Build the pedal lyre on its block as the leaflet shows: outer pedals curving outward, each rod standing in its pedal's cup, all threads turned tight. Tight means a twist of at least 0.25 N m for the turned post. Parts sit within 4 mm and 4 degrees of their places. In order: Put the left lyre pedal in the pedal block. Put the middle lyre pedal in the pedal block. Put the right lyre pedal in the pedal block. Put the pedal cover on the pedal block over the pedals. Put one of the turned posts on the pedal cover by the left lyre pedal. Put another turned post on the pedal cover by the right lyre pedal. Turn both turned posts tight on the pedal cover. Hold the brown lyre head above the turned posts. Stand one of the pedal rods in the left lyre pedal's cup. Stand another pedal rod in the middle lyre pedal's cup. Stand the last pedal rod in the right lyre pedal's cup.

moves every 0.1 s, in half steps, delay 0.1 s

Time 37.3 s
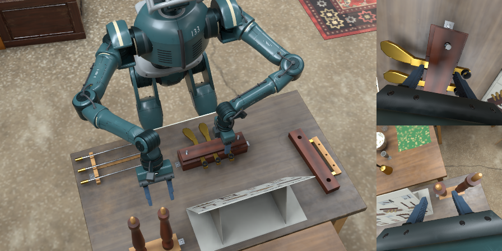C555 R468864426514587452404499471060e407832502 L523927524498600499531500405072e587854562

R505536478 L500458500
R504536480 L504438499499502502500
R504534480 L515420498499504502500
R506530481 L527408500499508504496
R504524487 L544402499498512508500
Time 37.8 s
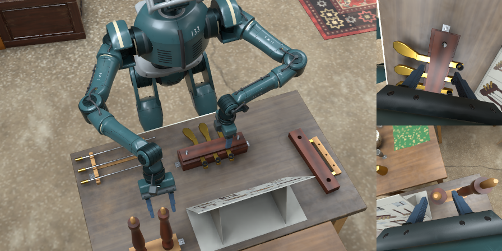C555 R470874420514587452404499471060e412836501 L525911523497600499529500404072e591846565

R500516492500502500460 L559400498499512510500
R501506496500502500460 L570402497500512508500
R503502499500500500460e504500499 L577406495500512508500e534458557
R500500500500500500460 L582412494500512508500
R500500500500500500460 L585414495500512508500
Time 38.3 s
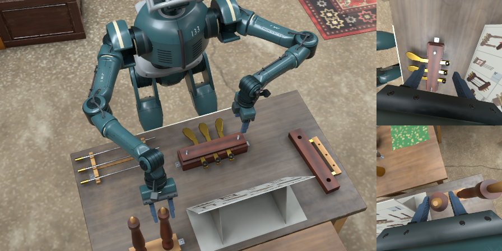C555 R470877419513587452404499472038e413837501 L543885523489599498518500402068e601835580

L587418498500512506500
L589418497500512506500
L591418497500510506500
L590418499500510508500
R500494500 L588416500500512508500
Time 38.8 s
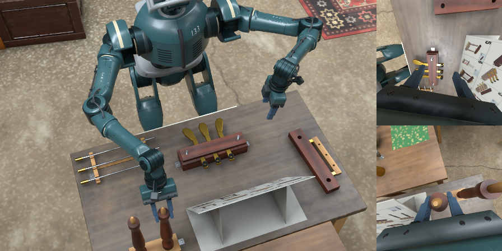C555 R470877419513587452404499472037e413837501 L567863522482598499508500400068e605830590

R500486500 L586416500500512506500
R500470500 L581418502500510506500e494460500
R500460500 L572422504501510504500e489446501
R499452502 L555438505499508504500e489450501
R499456502 L535460503499506502500e491466501
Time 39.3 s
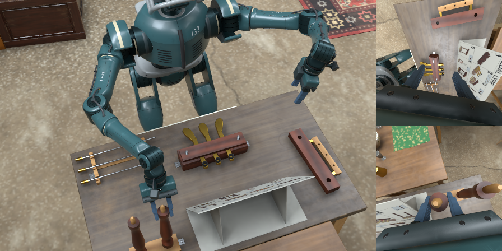C555 R470870419513587452404499472037e414833501 L588842523475597501498500400068e603820590

R500466500 L516482501e494482498
R500478500 L504494499e497492501
hold
R500494500498500499500
hold
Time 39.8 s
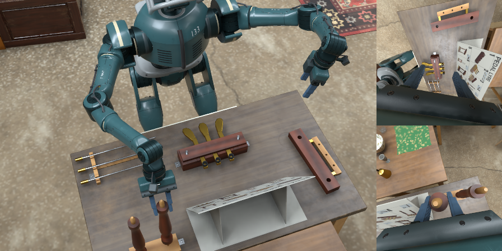C555 R470864419513587452404499472037e415831501 L591838523474597501496500400068e603817590

R500500500
R501500503
R503494518500496500500
R505486537500492500500
R511476564500486500500
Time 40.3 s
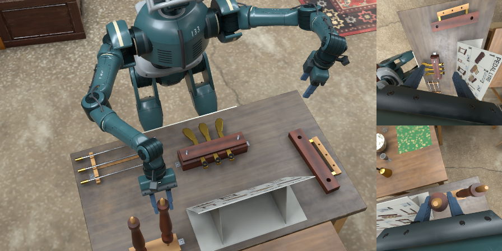C555 R471863422515586452405499469037e411831502 L591838523474597501496500400068e603817590

R519470588502480501500
R529468601502476501500
R537470608500474500500
R547476611500474500500
R554480609502476501500
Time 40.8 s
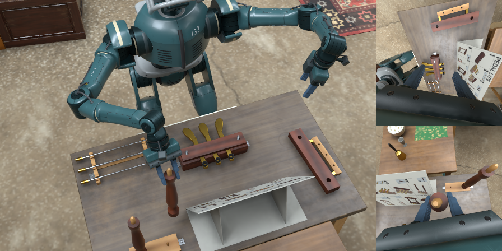C555 R479855448524586456413499450037e401829504 L591838523474597501496500400068e603817590

R561482605502476501500
R564484602500474500500e518484497
R569488601500474500500e526480496
R572490598502476501500e538484493
R576492597502478501500
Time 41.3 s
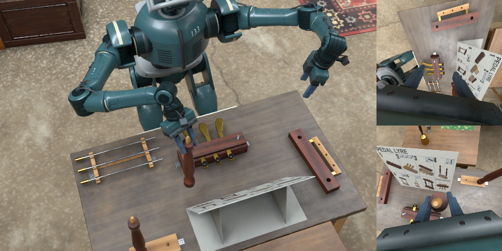C555 R496852475533587463426499433037e406826503 L591838523474597501496500400068e603817590

R577494596500478500500
R578496592500478500500
R579496590500478500500
R581496590500478500500
R582498591500478500500
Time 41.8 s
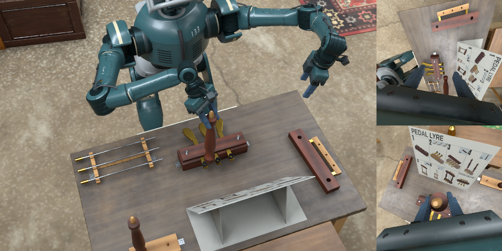C555 R516850500540587470441499419037e423823502 L591838523474597501496500400068e603817590

R583498589501478498500
R582498587501480498500
R577500583500480500500
R570504577500482500500
R553512557500486500500
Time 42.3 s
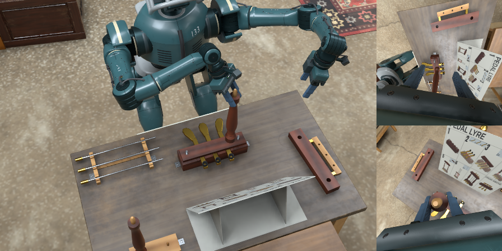C555 R537851523545587479457500410037e445820506 L591838523474597501496500400068e603817590

R535518536500492500500
R515520517500496500500
R505518506
hold
hold
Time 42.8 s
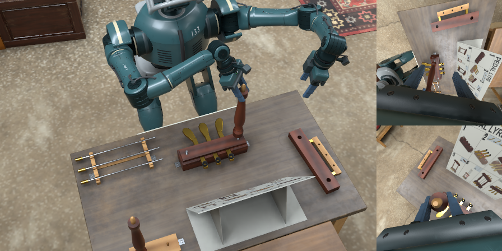C555 R542855528545587480461500408037e450822507 L591838523474597501496500400068e603817590

R500498500
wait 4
R500502500
R503504499
R503508497
R503512497
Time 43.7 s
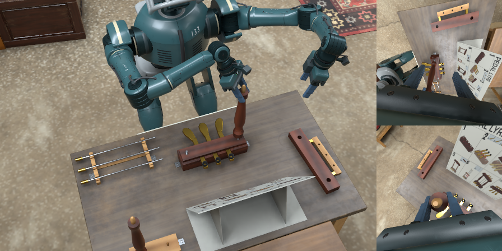C555 R542856528545587480461500408037e450822507 L591838523474597501496500400068e603817590

R503516499
R500518500
R499516502
R500514500
R500510500
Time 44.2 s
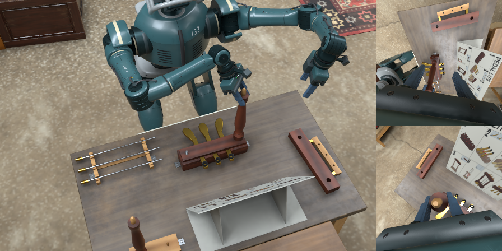C555 R542860528545587480461500408037e450824507 L591838523474597501496500400068e603817590

R500508500
hold
L502500501
hold
hold
R504502501501500498521
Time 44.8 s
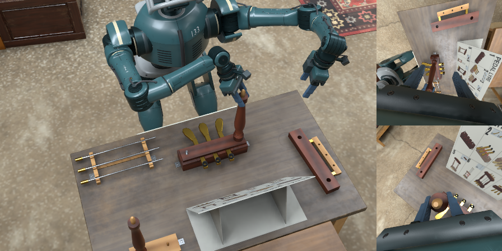C555 R542861527545587480460500408037e450825507 L591838523474597501496500400068e602817590

hold
R502502501500500500500
hold
R498498499
R495492503
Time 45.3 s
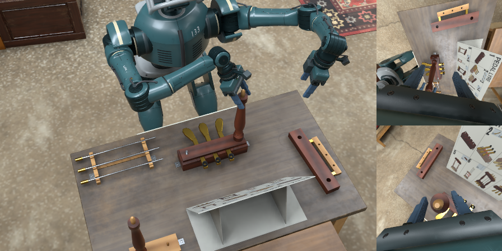C555 R542861528546587480461500408058e450825507 L591838523474597501496500400068e603817590

R490480505
R481464509
R474450511
R469444513
R467440513500502500500
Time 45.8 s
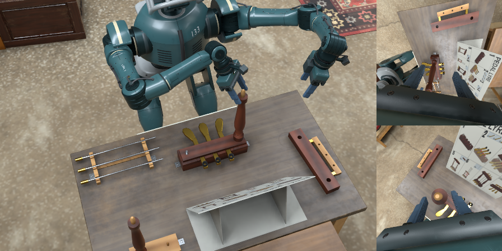C555 R538853529546587480460500408058e447820507 L591838523474597501496500400068e603817590

R456442499500512500500
R445448481500522500500
R433464454500530500500
R424480430500534500500
R419498412500534500500
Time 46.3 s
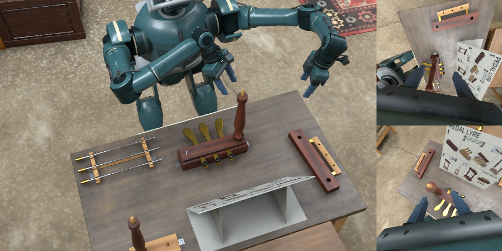C555 R524840524542586473445500416058e434814506 L591838523474597501496500400068e603817590

R419508403500530500500
R422516402500526500500
R424518401499524502500
R426520401499524502500
R426522401500522500500
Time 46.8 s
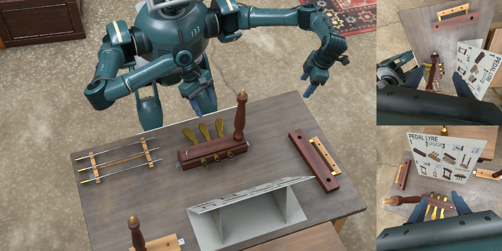C555 R503843498534586463426500433058e413820503 L591838523474597501496500400068e603817590

R425522399500522500500
R425522399500522500500
R427520399500520500500e448516511
R428522402500520500500e452516512
R426522401500522500500e461518511
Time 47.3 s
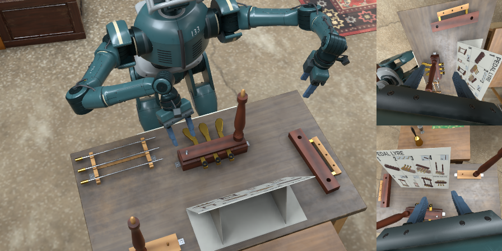C555 R483849471526587458414500449058e398826506 L591838523474597501496500400068e603817590

R426522401500522500500e470516509
R424520401498522499500
R424518401498522499500
R424516401498522499500
R426516403500522500500
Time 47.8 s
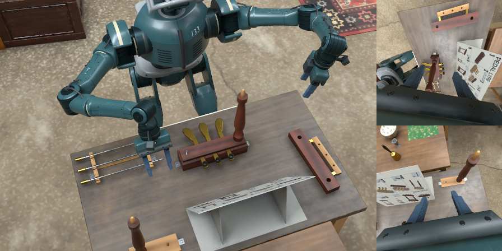C555 R464855444517587453406500467058e393830507 L591838523474597501496500400068e603817590

R426514408500524500500
R430512415498524499500
R447508435498518499500
R466504456498512499500
R486500479
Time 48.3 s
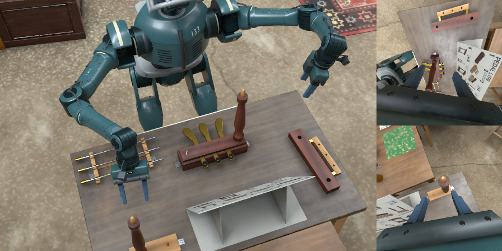C555 R446859423508587451401500485058e396831506 L591838523474597501496500400068e603817590

hold
hold
hold
hold
hold
hold
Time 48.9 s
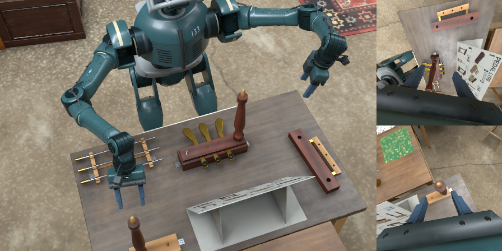C555 R445858422507586450401500486058e396831506 L591838523474597501496500400068e603817590

R499504496
R499512491
R500524485499500502500
R502532482
R501536477499500502500
R499538477
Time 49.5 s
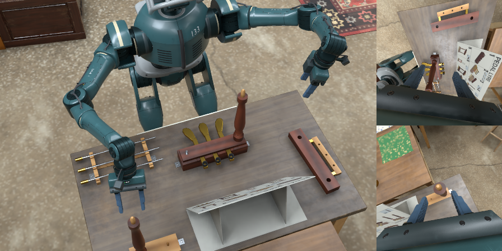C555 R445864418506587450401499486058e399833505 L591838523474597501496500400068e603817590

R501538477
R503536478
R503534478
R502532482
R500524485
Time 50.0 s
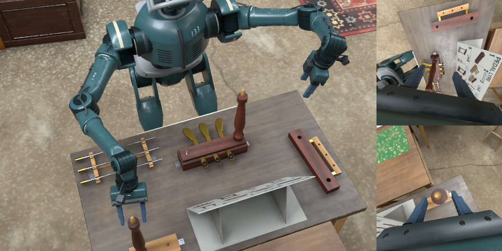C555 R446874412506587450401499486058e403837503 L591838523474597501496500400068e603817590

R501516490
hold
hold
hold
R500500500500502500460
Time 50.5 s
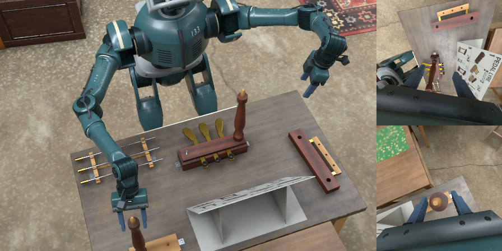C555 R446877411506586450401499486058e405837503 L591838523474597501496500400068e603817590

R500500500500502500460
R500500500500500500460
R500500500500500500460
R500500500500500500462
hold
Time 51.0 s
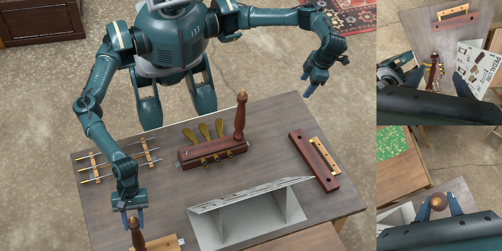C555 R446877411506587450401499487037e405837503 L591838523474597501496500400068e603817590

R500496500
R500490500
R500476500
R502464501
R502456501
R502456501
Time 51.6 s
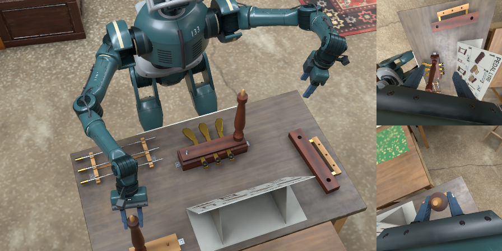C555 R446871411506587450401499487037e406834503 L591838523474597501496500400068e603817590

R499462502
R500472500
R500484500
R500492500
hold
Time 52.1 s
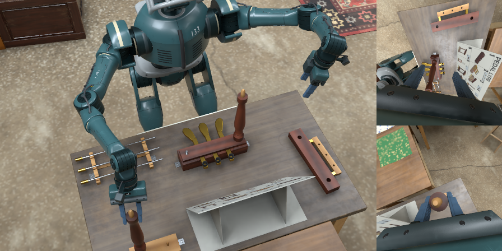C555 R446864411506587450401499487037e407832502 L591838523474597501496500400068e603817590

hold
hold
hold
R507496517500496500500
R516494536500494500500
R528488565500488500500
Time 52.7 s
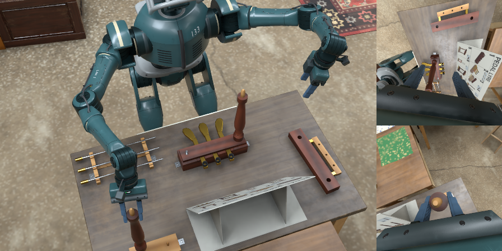C555 R448863414507586450401499484037e404832503 L591838523474597501496500400068e603817590

R537486587502484501500
R543482602502482501500
R547480609500480500500
R549478612500478500500e464492516
R549476612502478501500e472486514
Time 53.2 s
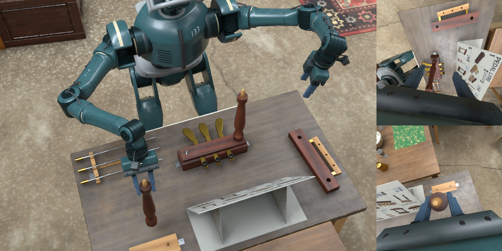C555 R459859440515586452405499468037e391832508 L591838523474597501496500400068e603817590

R549476610503480499500e482484511
R549480610503480499500
R549480610500478500500
R549480612500478500500
R551480610500480500500
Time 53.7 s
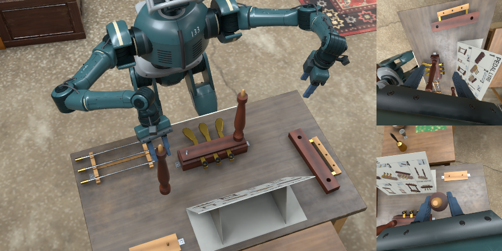C555 R471853469524586455413499451037e388829510 L591838523474597501496500400068e602818590

R551484610502480501500
R551486612502480501500
R551490612500480500500
R548494607500480500500
R543500597502482501500
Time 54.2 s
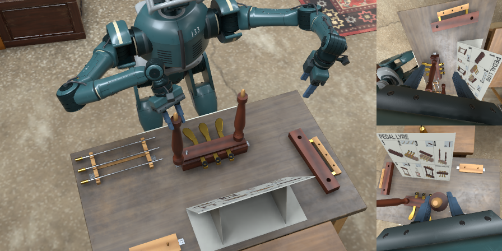C555 R484850498532586461423499436037e396824507 L591838523474597501496500400068e602818590

R533510573502486501500
R522518549500492500500
R511520524500496500500
R504516508
R500510500
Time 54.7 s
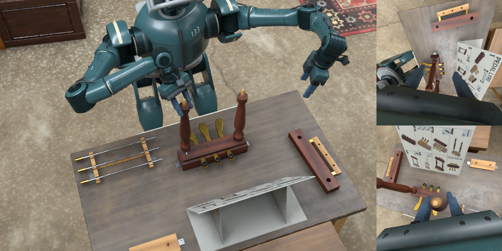C555 R489853510535586463428500431037e401824505 L591838523474597501496500400068e602818590

hold
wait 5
R503500499
R503504497
R503510497
R503514497
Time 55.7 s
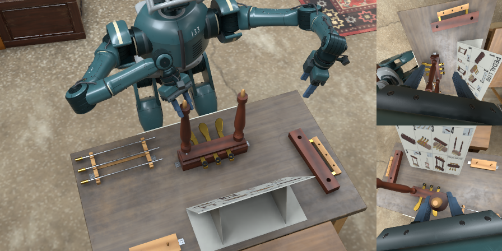C555 R489855510535586464428500431037e402825505 L591838523474597501496500400068e602818590

R503516497
R503518499e496504499
R500518500
R500518500
R500514500
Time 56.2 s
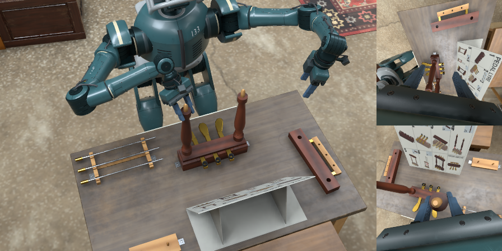C555 R490859509535586463428500431037e401827504 L591838523474597501496500400068e603817590

R500508500
hold
hold
hold
hold
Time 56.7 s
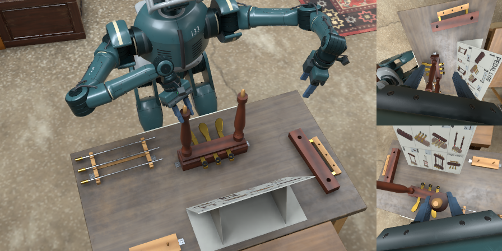C555 R489861509534587464428500431037e401828504 L591838523474597501496500400068e603817590

R504502499501500498521 L494502500500486500500
L483502501501468498500e504490522
L468502501503442497500e504486528
R499498502500496500500 L456502501504422495500e506490529
R499498502503484505500 L451504501504408493500e505494525
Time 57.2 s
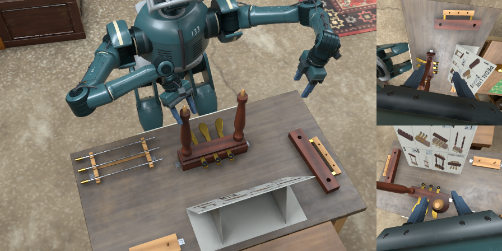C555 R490861509535587464428500430058e401828504 L585839523478597493534501406068e603816595

R501500503505468510500 L451504503504402493500e502490520
R498502506510444516500 L448506505504400495500e498486512
R496500507512422523500 L448504505505400497500e493480502
R496500507512408529500 L448504505507400498500e488474492
R498498506507402532500 L448504507508400500500
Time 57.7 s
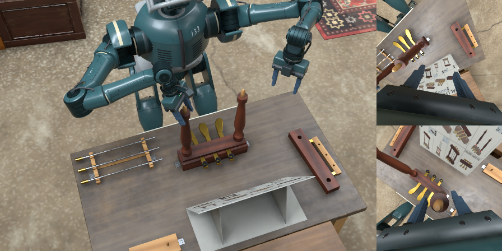C555 R489861510532594491476498403058e400830504 L571840524495599485595500468068e602811597

R497498503502400534500 L447506508508400500500
R495500503496398532500 L447506508508400502500
R496500501491398529500e550474495 L447504508508400502500e474462475
R496500499486398523500e537450503 L444504510507400504500e472460476
R496500499486398517500e523454505 L443504509506400506500e471464478
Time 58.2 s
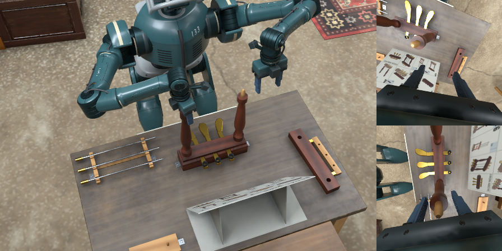C555 R488861511505600503563499423058e413824503 L557841526505600492583501556068e596802591

R498500499491396510500 L443506509504400508500e473468479
R500500500497394503500e505484504 L443504507504400508500e474468483
R500500500500394500500 L443506507503402509500e473470485
R500500500500394500500e500502500 L450514507502414507500
R500500500500394500500e503504499 L460526506502430507500
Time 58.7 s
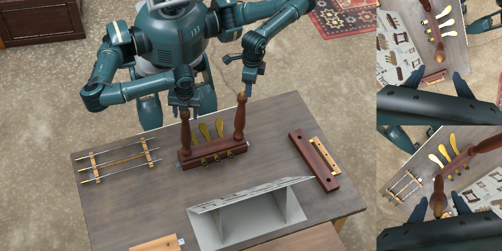C555 R488861511500600500600500507058e414821503 L542843528502600499510501599068e589794586

R501500498500394500500e501490503 L476542503501456504500
R500500500500394500500 L489556501501478503500
R500500500500398500500 L496564501
R500500500500406500500e505510497 L498562499499498502500
R500500500500428500500 L501548498
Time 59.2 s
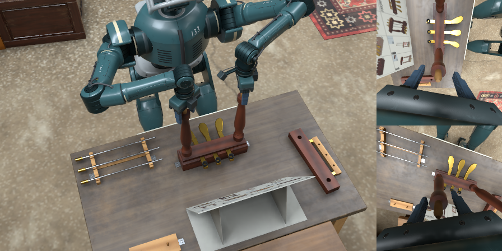C555 R488861511500600500554500584058e415822503 L539857528500600500489500599068e590797584

R500500500500452500500 L500532500
R500502500500476500500 L500514500
R500500500500492500500
hold
hold
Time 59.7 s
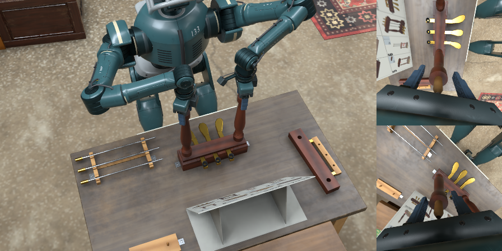C555 R488861511500600500533500594058e415823503 L539862528500600500489500599068e591798583

L500500500
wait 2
R500500500500494500492 L500500500500494500482
R498502499500486500500 L500500500500488500500
R498502499500476500500 L501500498500478500500
R498502499500470500500 L501500498500470500500
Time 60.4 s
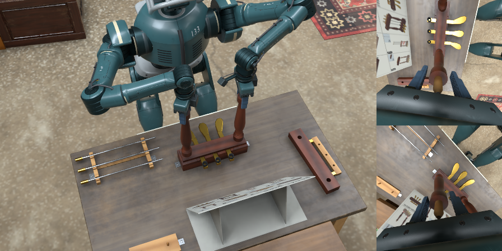C555 R488862511500600500524500597050e415823502 L539862528500600500480500598050e590798583

R498502499500474500500 L501500498500466500500
R498502499500482500500 L502500501500468500500
L500500500500474500500e494490505
R500500500500498500460 L500500500500482500460
R500500500500500500460 L500500500500492500460
